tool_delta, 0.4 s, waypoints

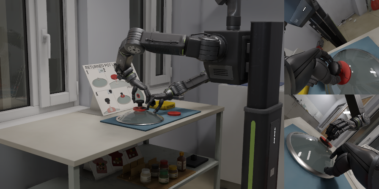R 51 452 2048, -48 85 -22, -77 -53 -35, 18, tips 13 18 104, 13 61 106, 5 36 63, -8 34 56, -18 33 50. L -6 391 1972, 1 100 1, -97 1 25, 48, tips 12 -9 104, 17 -70 105, 4 -70 105, -10 -70 102, -23 -72 92. Base. Camera 494, 0 18 98, 100 0 0

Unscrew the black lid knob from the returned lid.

R501500503500500500504t501496501i499500500m500500500r500500500l500500500 L502504497499502512501t499500500i500500500m500500500r500499500l500500500 B500500500
